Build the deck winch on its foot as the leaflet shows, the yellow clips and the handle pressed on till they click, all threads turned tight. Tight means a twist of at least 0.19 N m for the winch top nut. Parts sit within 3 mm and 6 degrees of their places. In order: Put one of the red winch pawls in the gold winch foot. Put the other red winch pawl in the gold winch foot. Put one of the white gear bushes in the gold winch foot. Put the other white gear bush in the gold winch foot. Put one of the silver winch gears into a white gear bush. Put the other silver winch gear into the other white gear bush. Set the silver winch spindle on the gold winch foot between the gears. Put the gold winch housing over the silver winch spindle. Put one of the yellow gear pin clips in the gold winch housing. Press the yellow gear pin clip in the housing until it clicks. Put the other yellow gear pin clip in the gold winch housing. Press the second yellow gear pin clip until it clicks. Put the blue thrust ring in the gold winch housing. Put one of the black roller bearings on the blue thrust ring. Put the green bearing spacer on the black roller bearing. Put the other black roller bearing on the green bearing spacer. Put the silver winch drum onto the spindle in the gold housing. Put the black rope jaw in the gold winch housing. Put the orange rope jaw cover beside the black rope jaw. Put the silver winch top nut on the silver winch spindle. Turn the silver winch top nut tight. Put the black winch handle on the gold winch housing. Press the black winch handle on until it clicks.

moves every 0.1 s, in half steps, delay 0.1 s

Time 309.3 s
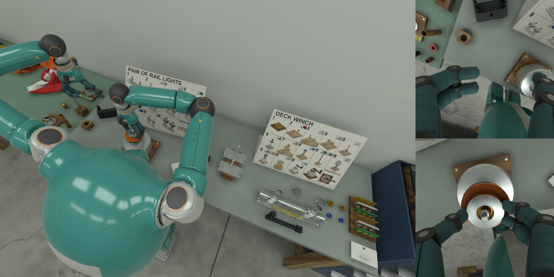C555 R434697393500600500582500442046t500468646i512531646m488531646e509641382 L379674422500600500600500505077t500579644i512485631m488485630e319628381

R500500500500610502500
R500500500498608502500
R500500500498608502500
R500500500498608500500
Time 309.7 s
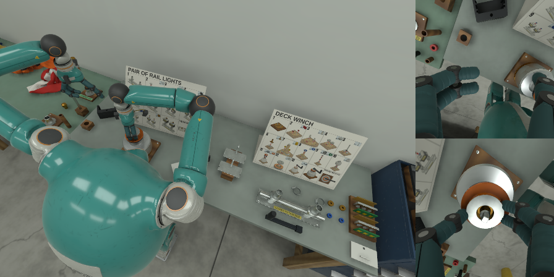C555 R434697393499600500515500401046t500468646i512531646m488531646e509638381 L379674422500600500600500505077t500579644i512485631m488485630e319628381

R500500498498610500500
R500500498500610502500
R500500498500608502500
R500500498498600502500
